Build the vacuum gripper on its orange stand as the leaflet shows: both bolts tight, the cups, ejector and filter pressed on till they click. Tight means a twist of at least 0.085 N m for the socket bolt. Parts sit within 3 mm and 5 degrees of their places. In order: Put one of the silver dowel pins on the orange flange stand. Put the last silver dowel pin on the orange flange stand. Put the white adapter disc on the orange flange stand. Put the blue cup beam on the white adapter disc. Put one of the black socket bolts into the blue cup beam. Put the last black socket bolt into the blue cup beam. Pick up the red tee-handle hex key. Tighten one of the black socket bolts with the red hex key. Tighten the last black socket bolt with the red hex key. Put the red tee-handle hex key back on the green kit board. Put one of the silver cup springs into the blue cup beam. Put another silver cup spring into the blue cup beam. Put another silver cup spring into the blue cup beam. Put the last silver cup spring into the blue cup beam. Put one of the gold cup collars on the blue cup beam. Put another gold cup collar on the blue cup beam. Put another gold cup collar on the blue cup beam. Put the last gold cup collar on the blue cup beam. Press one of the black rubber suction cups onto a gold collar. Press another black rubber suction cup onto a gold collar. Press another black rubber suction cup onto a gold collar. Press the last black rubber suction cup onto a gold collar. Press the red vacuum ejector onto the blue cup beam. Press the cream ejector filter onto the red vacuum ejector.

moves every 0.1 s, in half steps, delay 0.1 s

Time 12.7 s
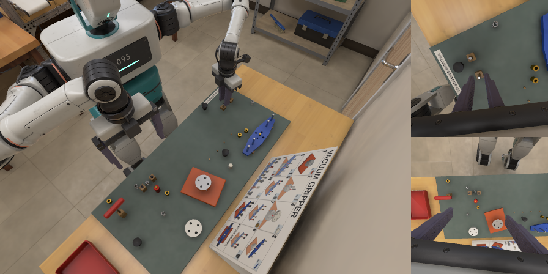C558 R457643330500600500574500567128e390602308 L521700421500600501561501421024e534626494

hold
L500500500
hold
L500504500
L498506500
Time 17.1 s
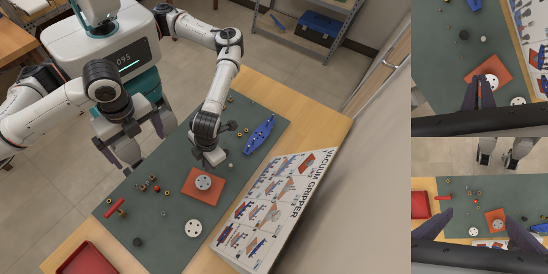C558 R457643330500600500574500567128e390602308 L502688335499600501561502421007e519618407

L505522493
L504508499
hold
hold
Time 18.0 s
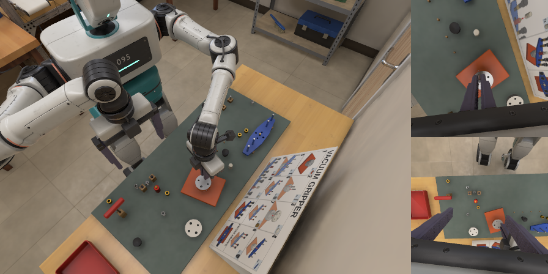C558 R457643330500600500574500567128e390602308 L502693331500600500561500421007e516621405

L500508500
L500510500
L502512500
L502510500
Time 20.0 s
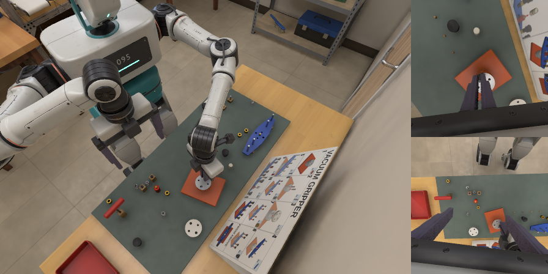C558 R457643330500600500574500567128e390602308 L501697331500600500561500421007e517623405

hold
hold
L500496500
L500484500500500498500
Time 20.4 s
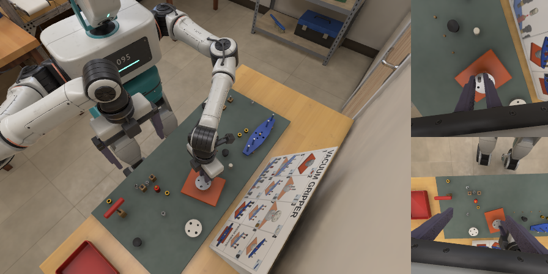C558 R457643330500600500574500567128e390602308 L501697331500600500561500421020e517623405

L503466505
L507444521500504500500
L511442543500510500500
L520468571500516500500
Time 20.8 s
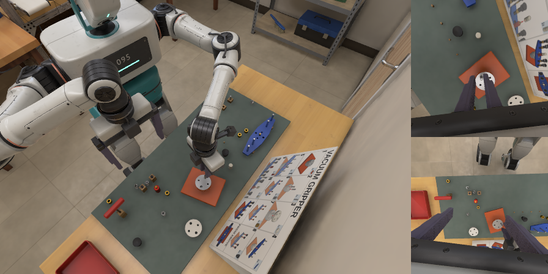C558 R457643330500600500574500567128e390602308 L503688335501600500559499419020e518619407

L527498592500522502504
L528510600502522502500
L526512601502522502500
L526512599502522500500
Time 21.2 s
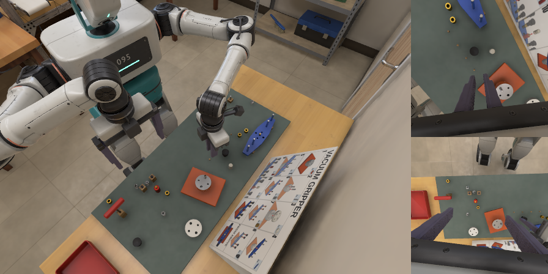C558 R457643330500600500574500567128e390602308 L508687354501600499546499411020e531617423

L528512600502522500500
L528512600502524502500
L528512600502524502500
L528512600502522502500e513502597
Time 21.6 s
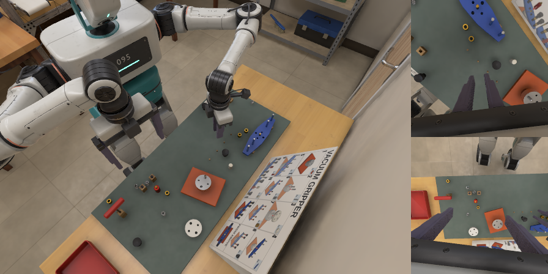C558 R457643330500600500574500567128e390602308 L514689376500600499530499405024e539618444

L526512601502522502500e506502601
L526512601502522500500e500514602
L528512600502522500500e492518604
L528510600502522500500
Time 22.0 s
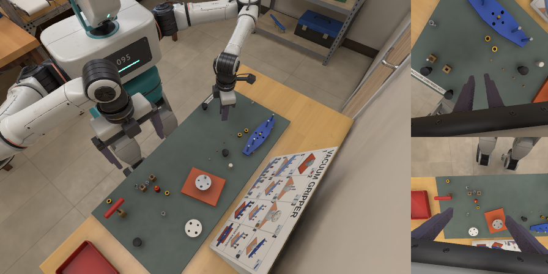C558 R457642330500600500574500567128e390602308 L520692398500600499513499401024e541620468

L528510598502522500500
L528510598502522500500
L527514596502522502500
L526520590504520501500
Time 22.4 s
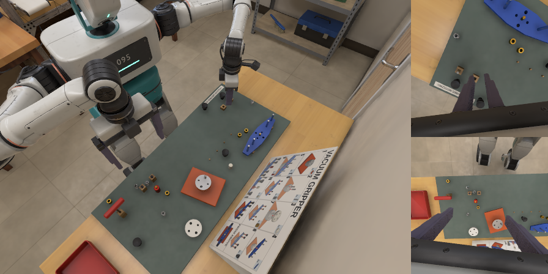C558 R457643330500600500574500567128e390602308 L526694419500600499496499400024e535625492

L520526571504516499500
L511532539
L503530512500502500500
hold
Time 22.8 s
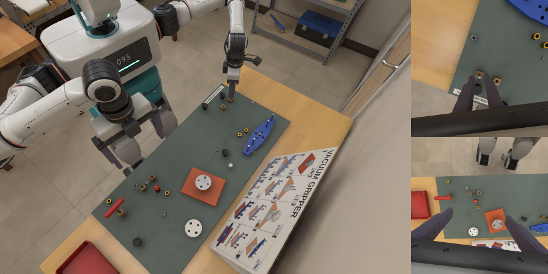C558 R457642330500600500574500567128e390602308 L529700432500600500487500401024e527628507

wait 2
L500500500
hold
L500504500
L500508500
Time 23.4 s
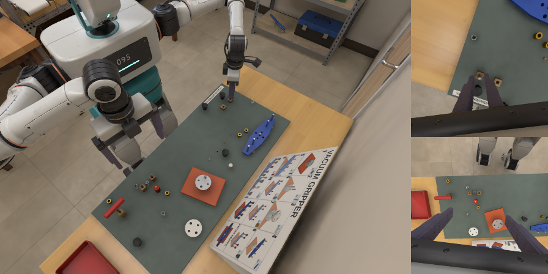C558 R457643330500600500574500567128e390602308 L530701432500600500487500401024e527629507

L500508500
L500508498
L500510498
L500510500
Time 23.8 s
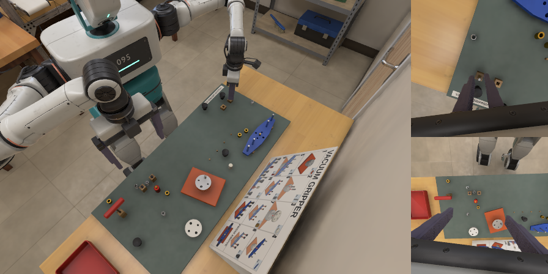C558 R457643330500600500574500567128e390602308 L529703431500600500487500401024e527629507

L500510500
L500510500
L500508500
L500508500
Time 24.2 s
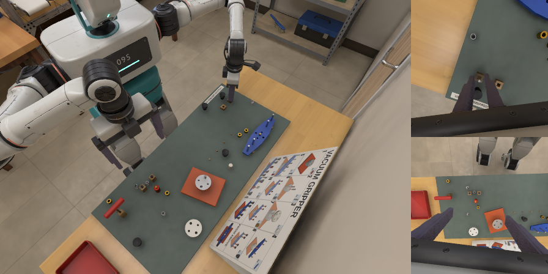C558 R457643330500600500574500567128e390602308 L529705432500600500487500401024e527629506

hold
L500502500
hold
hold
L500500500500500500476
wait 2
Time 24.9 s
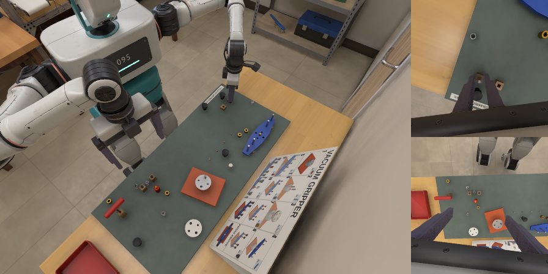C558 R457643330500600500574500567128e390602308 L529706432500600500487500401024e527629506

hold
hold
hold
R501504496500502500460 L500494500
